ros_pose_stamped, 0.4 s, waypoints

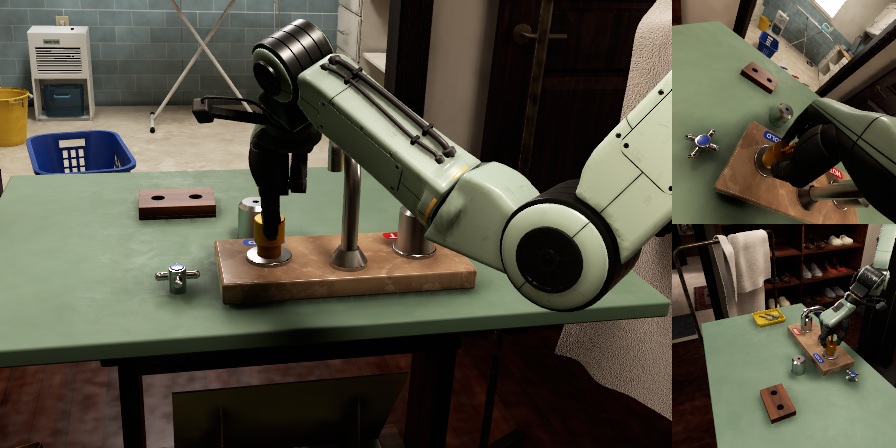R 696 93 889, 0 0 -100, 88 -47 0, 18, tips 19 32 148, 20 85 149, 8 54 77, -13 51 68. Base. Camera -119 559 1278, 76 -53 -39, -56 -83 4
pose: {position: {x: 0.6964, y: 0.0933, z: 0.8895}, orientation: {x: -0.857, y: -0.515, z: 0.002, w: 0.001}}
gripper: {position: 0.0177}
thumb: {thumb_x: 0.0193, thumb_y: 0.0325, thumb_z: 0.1483}
index: {index_x: 0.0200, index_y: 0.0848, index_z: 0.1493}
middle: {middle_x: 0.0083, middle_y: 0.0537, middle_z: 0.0766}
ring: {ring_x: -0.0134, ring_y: 0.0507, ring_z: 0.0681}
base: {forward: 0.0000, left: 0.0000, turn_left: 0.000}

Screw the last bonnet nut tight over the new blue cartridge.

pose: {position: {x: 0.6977, y: 0.0920, z: 0.8910}, orientation: {x: -0.854, y: -0.520, z: 0.002, w: 0.001}}
gripper: {position: 0.0187}
thumb: {thumb_x: 0.0195, thumb_y: 0.0314, thumb_z: 0.1483}
index: {index_x: 0.0201, index_y: 0.0859, index_z: 0.1494}
middle: {middle_x: 0.0083, middle_y: 0.0535, middle_z: 0.0766}
ring: {ring_x: -0.0128, ring_y: 0.0502, ring_z: 0.0688}
base: {forward: 0.0002, left: 0.0000, turn_left: -0.001}
